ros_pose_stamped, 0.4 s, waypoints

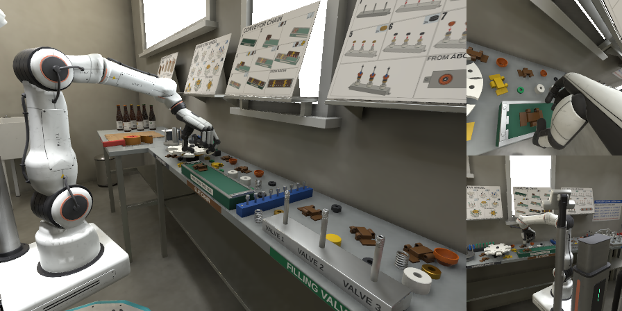R 561 -9 103, -4 -2 -100, 62 -78 -1, 27, tips 23 32 155, 23 101 156, 9 61 105, -14 57 94, -30 56 85. Base. Camera -106 -788 364, 72 64 -25, 67 -75 1
pose: {position: {x: 0.5609, y: -0.0091, z: 0.1025}, orientation: {x: 0.944, y: 0.329, z: -0.023, w: 0.005}}
gripper: {position: 0.0272}
thumb: {thumb_x: 0.0232, thumb_y: 0.0324, thumb_z: 0.1546}
index: {index_x: 0.0233, index_y: 0.1006, index_z: 0.1563}
middle: {middle_x: 0.0090, middle_y: 0.0613, middle_z: 0.1052}
ring: {ring_x: -0.0142, ring_y: 0.0570, ring_z: 0.0938}
little: {little_x: -0.0301, little_y: 0.0556, little_z: 0.0848}
base: {forward: 0.0000, left: 0.0000, turn_left: 0.000}

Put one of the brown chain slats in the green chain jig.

pose: {position: {x: 0.5587, y: -0.0083, z: 0.0788}, orientation: {x: 0.999, y: 0.052, z: -0.012, w: 0.001}}
gripper: {position: 0.0271}
thumb: {thumb_x: 0.0230, thumb_y: 0.0322, thumb_z: 0.1546}
index: {index_x: 0.0233, index_y: 0.1008, index_z: 0.1570}
middle: {middle_x: 0.0090, middle_y: 0.0613, middle_z: 0.1053}
ring: {ring_x: -0.0146, ring_y: 0.0570, ring_z: 0.0933}
little: {little_x: -0.0305, little_y: 0.0555, little_z: 0.0845}
